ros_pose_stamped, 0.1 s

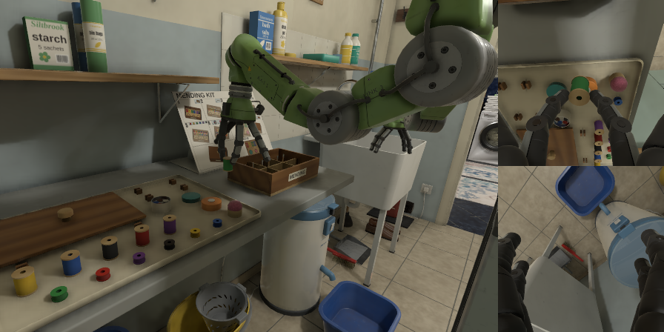R 292 -584 61, 0 0 -100, 68 73 0, 126, tips 18 -74 147, 18 74 147, -18 74 147, -18 -74 147. L 478 173 128, 1 9 -100, -100 9 0, 126, tips 18 103 129, 18 -105 127, -18 -21 155, -18 19 155. Base. Camera -33 688 331, 63 -71 -31, -74 -67 5
right_pose: {position: {x: 0.2924, y: -0.5837, z: 0.0613}, orientation: {x: -0.368, y: -0.930, z: -0.001, w: 0.001}}
right_gripper: {position: 0.1261}
right_thumb: {thumb_x: 0.0184, thumb_y: -0.0738, thumb_z: 0.1467}
right_index: {index_x: 0.0184, index_y: 0.0737, index_z: 0.1467}
right_middle: {middle_x: -0.0184, middle_y: 0.0737, middle_z: 0.1467}
right_ring: {ring_x: -0.0184, ring_y: -0.0737, ring_z: 0.1467}
left_pose: {position: {x: 0.4777, y: 0.1727, z: 0.1282}, orientation: {x: -0.674, y: 0.737, z: 0.031, w: 0.033}}
left_gripper: {position: 0.1261}
left_thumb: {thumb_x: 0.0180, thumb_y: 0.1030, thumb_z: 0.1288}
left_index: {index_x: 0.0184, index_y: -0.1046, index_z: 0.1272}
left_middle: {middle_x: -0.0184, middle_y: -0.0215, middle_z: 0.1547}
left_ring: {ring_x: -0.0184, ring_y: 0.0185, ring_z: 0.1549}
base: {forward: 0.0000, left: 0.0000, turn_left: 0.000}

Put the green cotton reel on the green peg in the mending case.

right_pose: {position: {x: 0.2921, y: -0.5836, z: 0.0614}, orientation: {x: -0.368, y: -0.930, z: -0.002, w: 0.001}}
left_pose: {position: {x: 0.4911, y: 0.1171, z: 0.1286}, orientation: {x: -0.639, y: 0.768, z: 0.024, w: 0.034}}
left_thumb: {thumb_x: 0.0180, thumb_y: 0.1032, thumb_z: 0.1285}
left_index: {index_x: 0.0184, index_y: -0.1046, index_z: 0.1271}
left_middle: {middle_x: -0.0184, middle_y: -0.0198, middle_z: 0.1544}
left_ring: {ring_x: -0.0184, ring_y: 0.0174, ring_z: 0.1544}
base: {forward: 0.0001, left: -0.0001, turn_left: 0.000}
